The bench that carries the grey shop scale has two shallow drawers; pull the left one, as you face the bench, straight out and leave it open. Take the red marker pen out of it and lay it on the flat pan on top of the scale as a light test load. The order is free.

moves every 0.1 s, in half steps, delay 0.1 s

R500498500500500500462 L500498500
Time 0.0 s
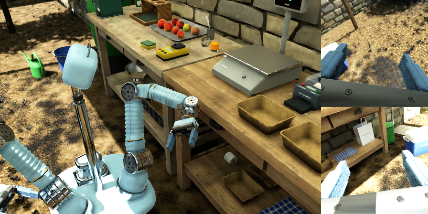C533 R382698411596519482482499402094e316693500 L505698479472521406417544535094e454687576

R518500516506498499500 L505496507501494502500
R547506538517494499500 L515494513501484506500
R575510561527490497500 L523492523500474511500
R590514574531488497500 L529490526499468513500
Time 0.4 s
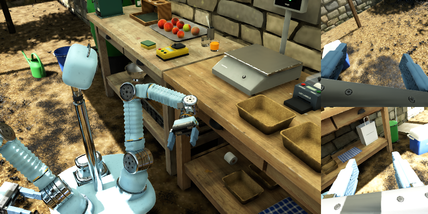C533 R388699415597520486484507402056e316693502 L507698480478521405414541529094e452687576

R594514579533488496500 L533488529500464515500
R596514580534486498500 L533488531502464514500
R599514581536486497500 L535490530502462514500
R597514582536486497500 L533490531502462514500
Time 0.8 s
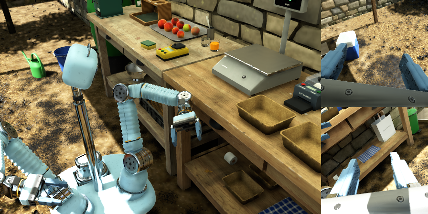C533 R407702430598519498493529405056e317693504 L514696486499521402406532508094e443688577

R596514580535488495500 L533490531500464515500
R597514582533486496500 L534490533500464515500
R596514580533486496500 L534492533502464514500
R596512580534486498500 L532490534502462514500
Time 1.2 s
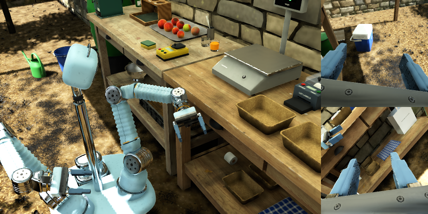C533 R426705446598516511502551414056e318691502 L520695492521522405404522484094e434689574

R596512580536488497500 L533490536502462514500
R596512580535488495500 L533490536500464515500
R597512582535488495500 L533492536500464515500
R594512579533488496500 L532492534502464514500
